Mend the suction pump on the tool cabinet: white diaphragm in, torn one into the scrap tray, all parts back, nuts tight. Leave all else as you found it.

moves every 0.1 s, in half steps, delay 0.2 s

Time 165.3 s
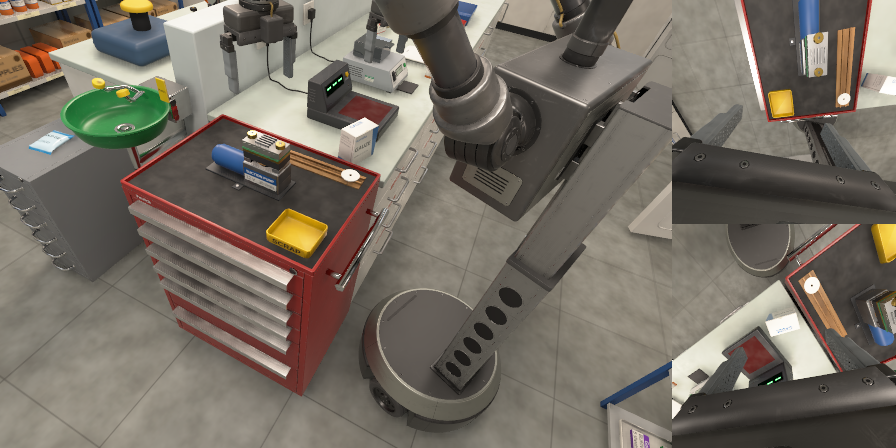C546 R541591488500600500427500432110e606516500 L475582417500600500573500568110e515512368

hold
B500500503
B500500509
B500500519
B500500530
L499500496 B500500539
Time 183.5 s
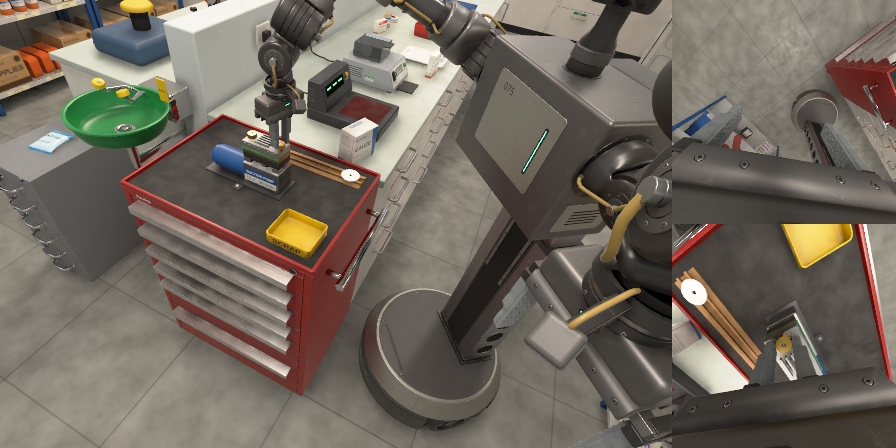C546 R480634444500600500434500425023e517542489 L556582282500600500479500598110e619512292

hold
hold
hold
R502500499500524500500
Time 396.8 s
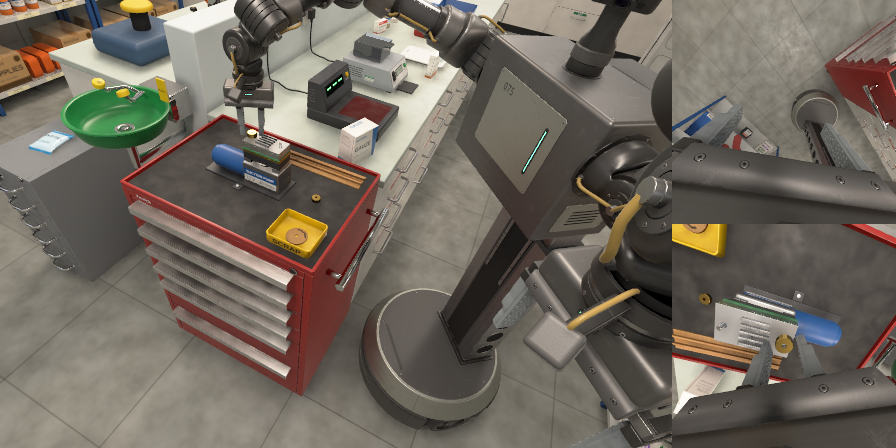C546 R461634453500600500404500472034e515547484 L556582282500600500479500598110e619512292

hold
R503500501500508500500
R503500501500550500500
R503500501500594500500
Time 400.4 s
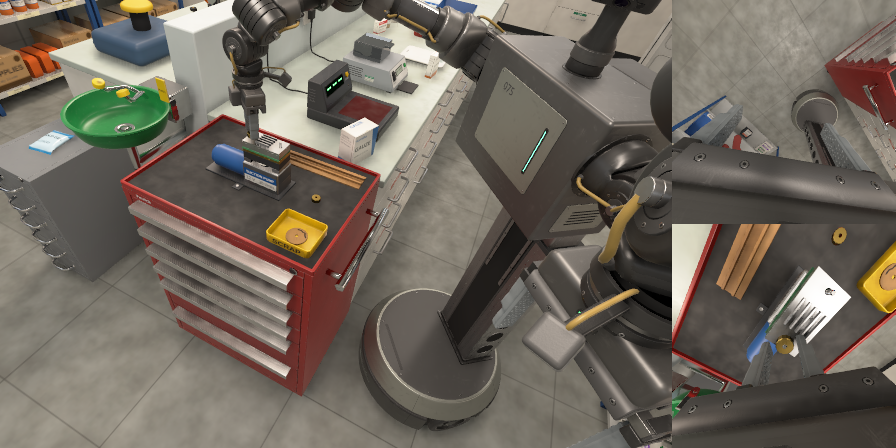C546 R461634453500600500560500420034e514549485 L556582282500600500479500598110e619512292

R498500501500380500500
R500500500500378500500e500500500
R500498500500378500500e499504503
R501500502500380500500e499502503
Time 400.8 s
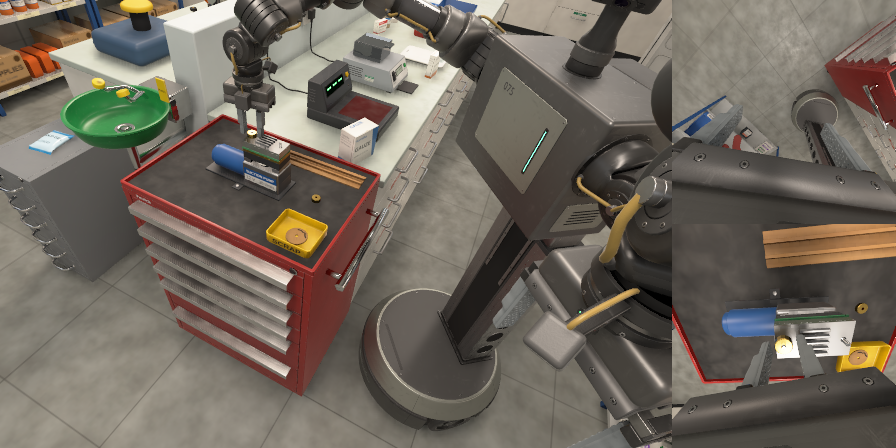C546 R461634453500600500600500494034e514549484 L556582282500600500479500598110e619512292

R501500502500380500500e500498500
R500500500500378500500e501498497
R500500500500378500500e500502500
R500498500500380500500
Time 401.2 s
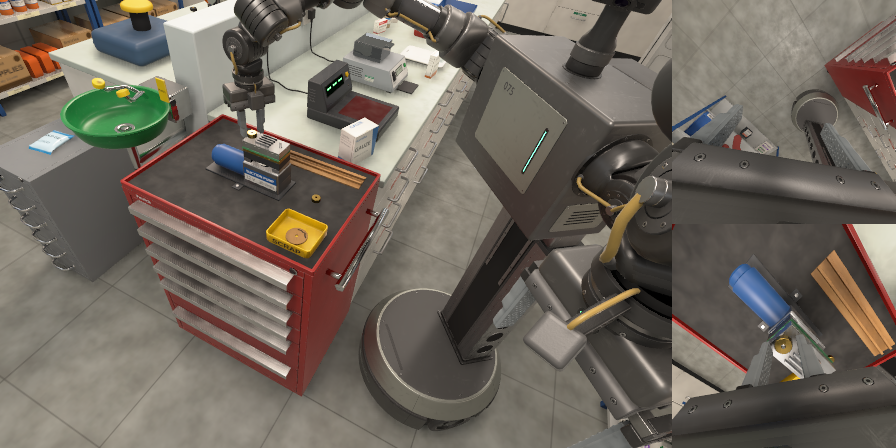C546 R461634453500600500569500573034e514549484 L556582282500600500479500598110e619512292

R500500500500378500500e501500502
R500500500500378500500e499504503
R501502502500380500500e499504506
R500498500500378500500e500500500
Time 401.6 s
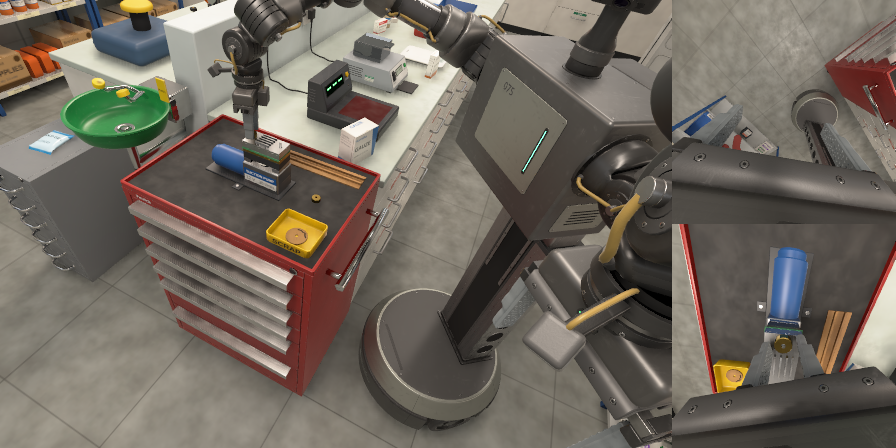C546 R461634453500600500488500599034e514549484 L556582282500600500479500598110e619512292

R500498500500380500500
R500500500500380500500e501500502
R500500500500378500500e499506506
R500502500500378500500e498504501
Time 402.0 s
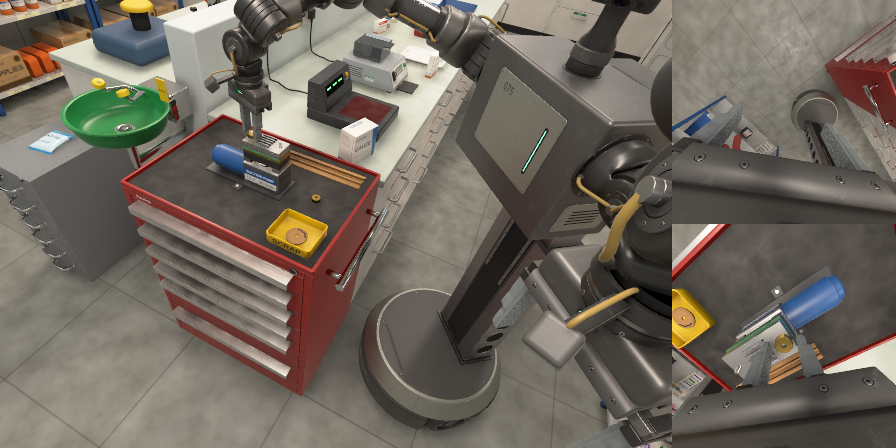C546 R461634453500600500423500564034e514549484 L556582282500600500479500598110e619512292

R498500501500378500500
R500498500500386500500e503496501
R503498501500426500500
hold
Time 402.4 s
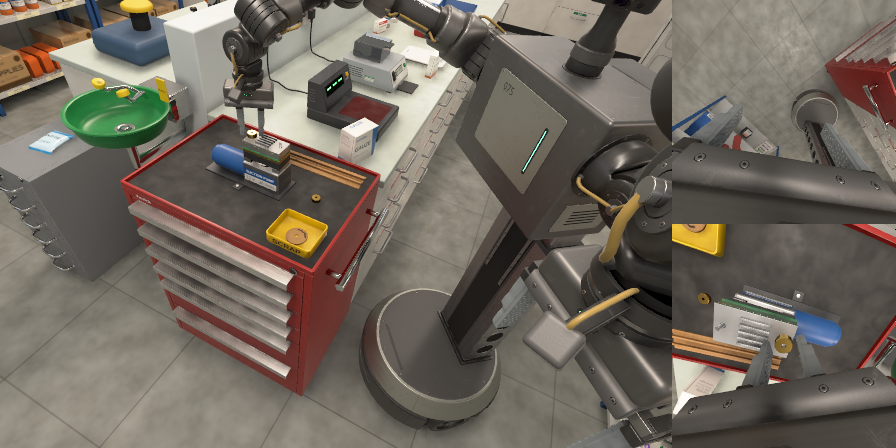C546 R461634453500600500402500482034e514548484 L556582282500600500479500598110e619512292

hold
hold
R500500500500500500466
hold
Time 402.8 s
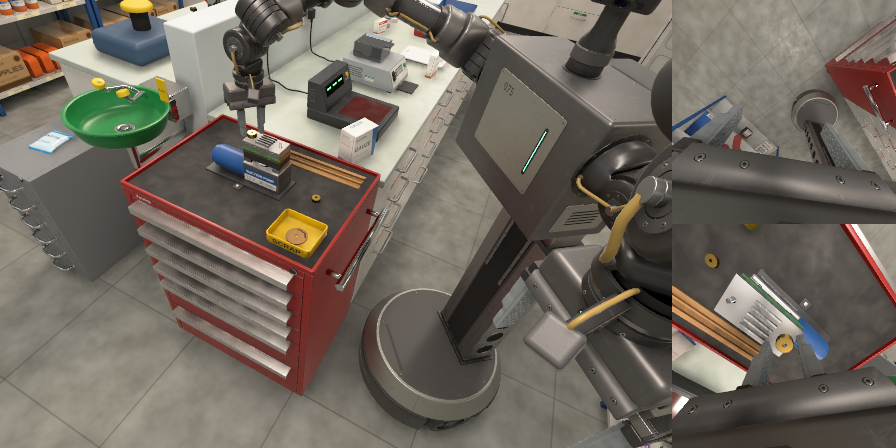C546 R461634453500600500413500451034e514548484 L556582282500600500479500598110e619512292

hold
hold
hold
hold
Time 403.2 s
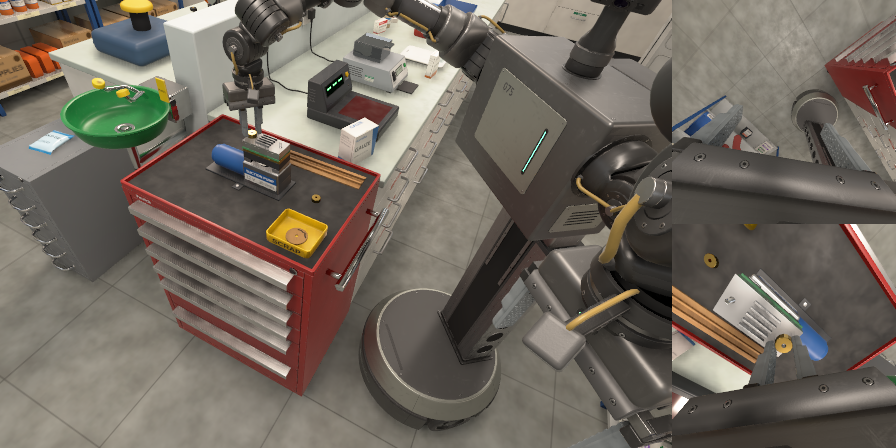C546 R461634453499600500413500451023e514548484 L556582282500600500479500598110e619512292

R503500501500526500500
R502500499499572498500
R502500499499608498500
R500500500500620500500
R500500500500624500500e495516503
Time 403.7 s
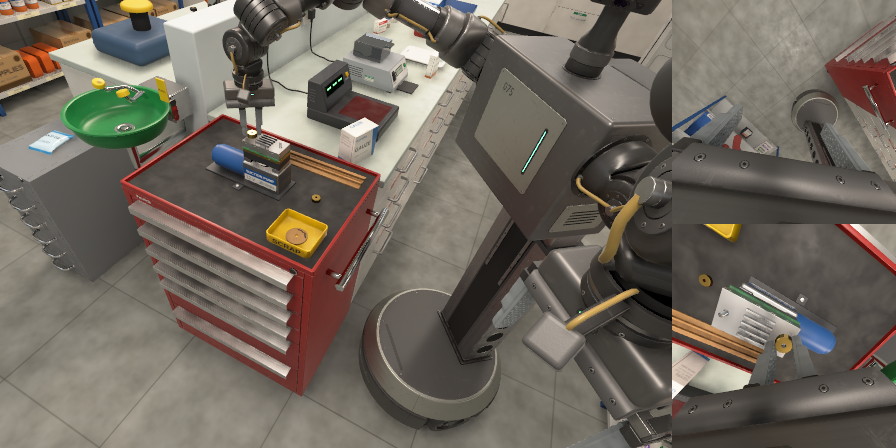C546 R461634453500600500400500492023e513551485 L556582282500600500479500598110e619512292

R500500500500622500500e498504501
R500500500500622500500e502496499
R500500500500620500500e502496499
R500500500500620500500e501500502
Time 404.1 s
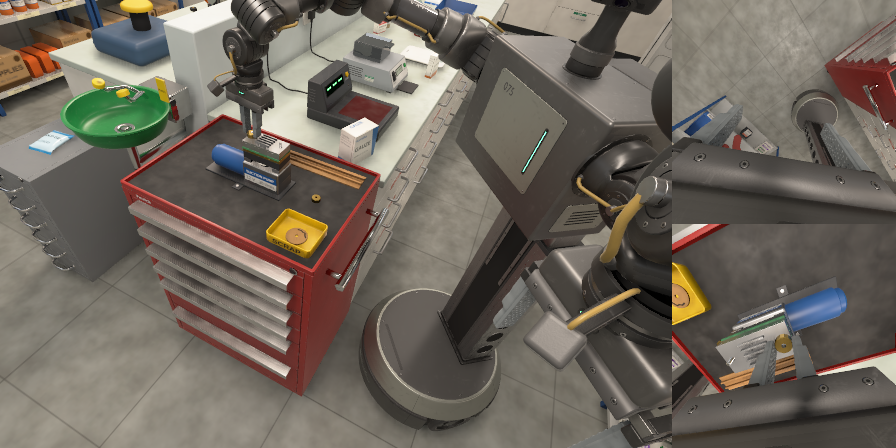C546 R461634453500600500431500572023e513553485 L556582282500600500479500598110e619512292

R500500500500622500500e501500502
R500500500500622500500e501500502
R498500501500624500500e501502502
R499500503500622500500e499502503
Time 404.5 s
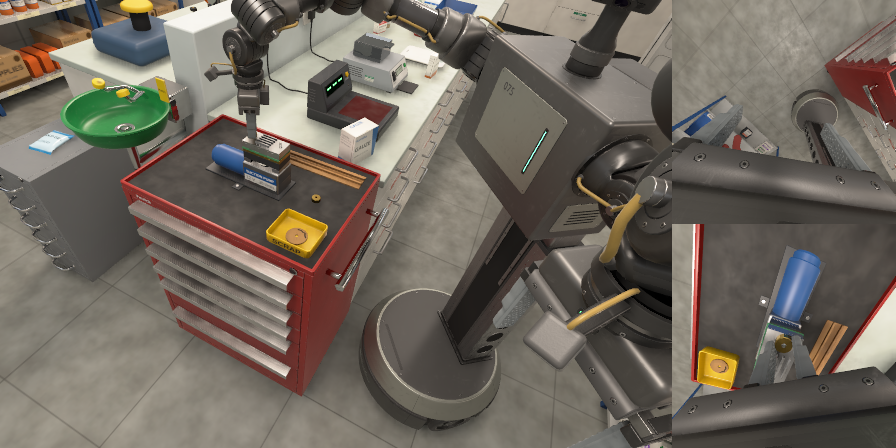C546 R461634453500600500510500600023e513553485 L556582282500600500479500598110e619512292

R499500503500622500500e500500500
R499500503500622500500e501502504
R499500503500622500500e500500500
R499500503500622500500e501496502
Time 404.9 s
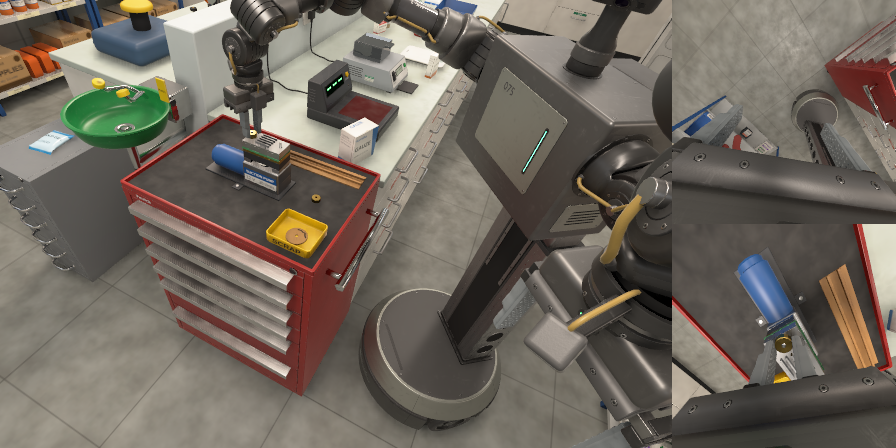C546 R461634453500600500576500565023e513553485 L556582282500600500479500598110e619512292

R499500503500620500500e501496502
R499500503500622500500e501500502
R501500502500622500500e500500500
R501500502500624500500e500500500
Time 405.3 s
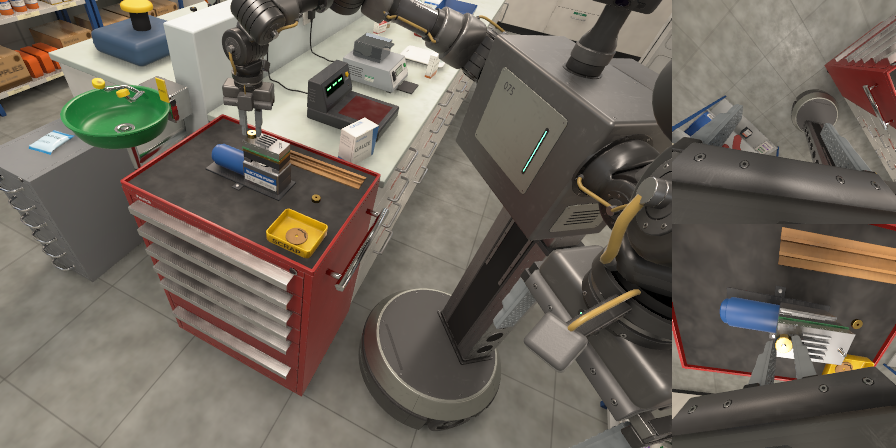C546 R461634453500600500599500484023e513553485 L556582282500600500479500598110e619512292

R502498503500624500500e498500501
R502498503500622500500e498502501
R502498503500622500500e499500503
R502498503500596500511
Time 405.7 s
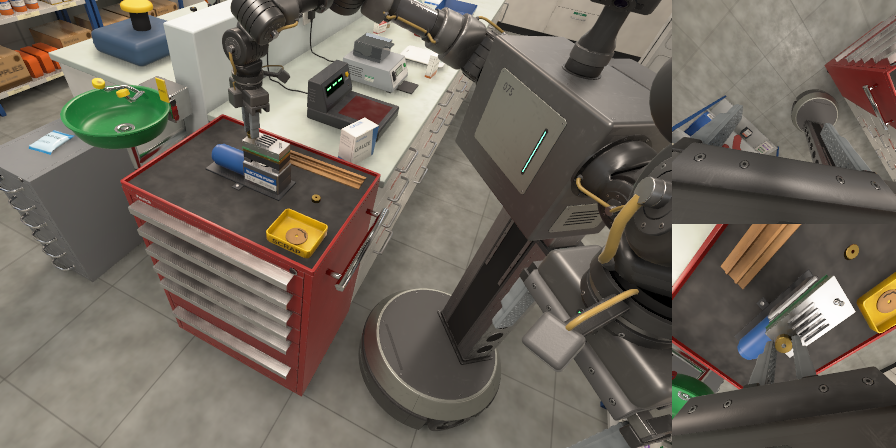C546 R461634453500600500541500409023e513553486 L556582282500600500479500598110e619512292

R501498502500550500500
hold
hold
hold
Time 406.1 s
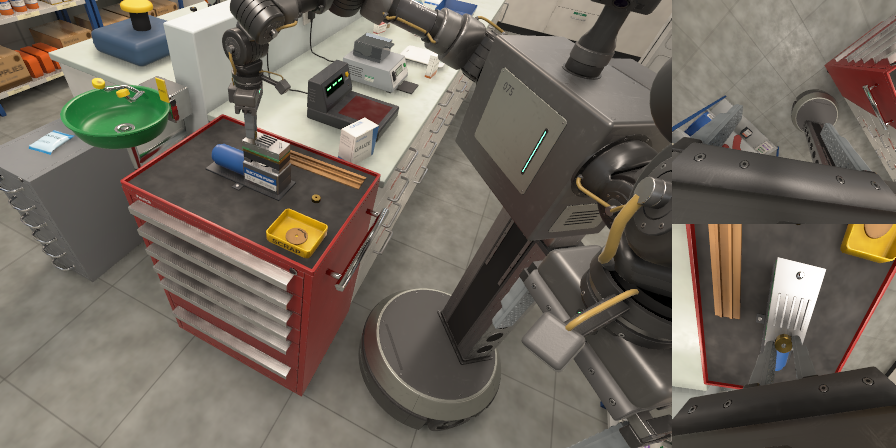C546 R461634453500600500498500400023e512554486 L556582282500600500479500598110e619512292

hold
hold
hold
R501500502500474500500
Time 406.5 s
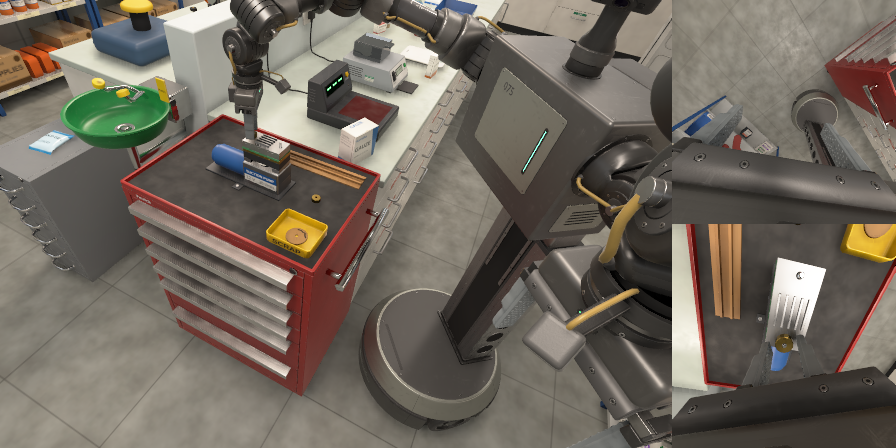C546 R461634453500600500498500400034e513554486 L556582282500600500479500598110e619512292

R500500500500428500500e505482494
R500500500500392500500
R502500499500380500500
R502500499500378500500
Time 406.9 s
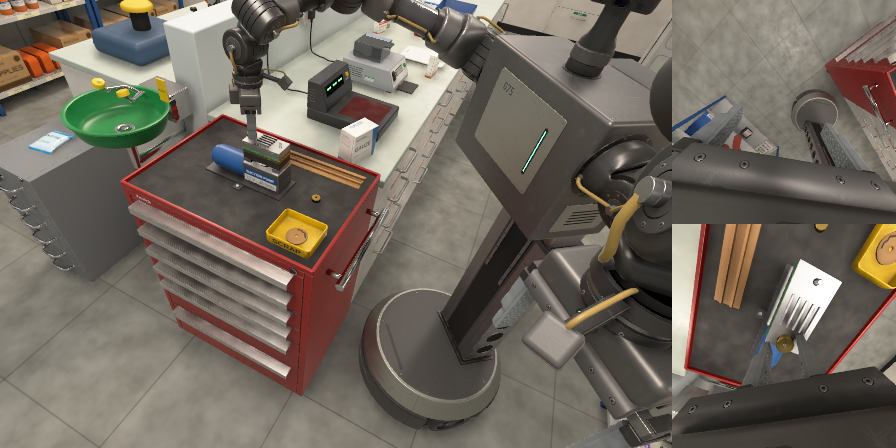C546 R461634453500600500541500409034e513551485 L556582282500600500479500598110e619512292

R500500500500378500500e502494496
R500500500500380500500e498504501
R501500502500378500500e497506502
R500498500500376500500
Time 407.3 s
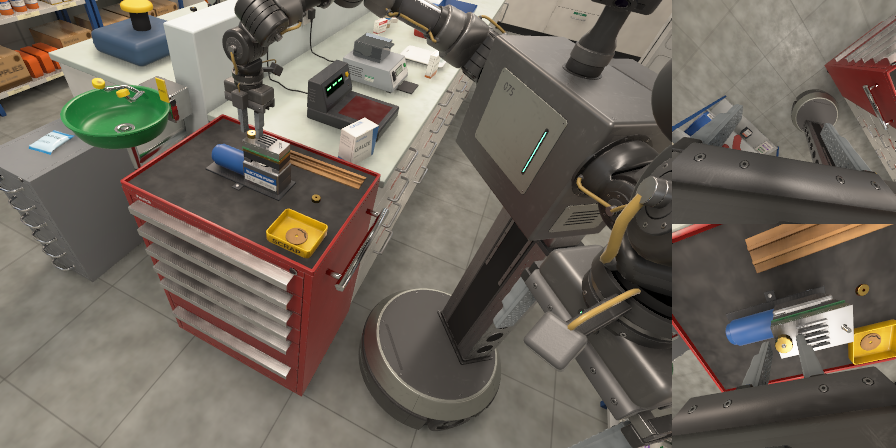C546 R461634453500600500592500462034e514549484 L556582282500600500479500598110e619512292

R501500502501378502500e500498500
R500500500501380502500e499504503
R500500500500378500500e498504501
R498500501500380500500e500502500
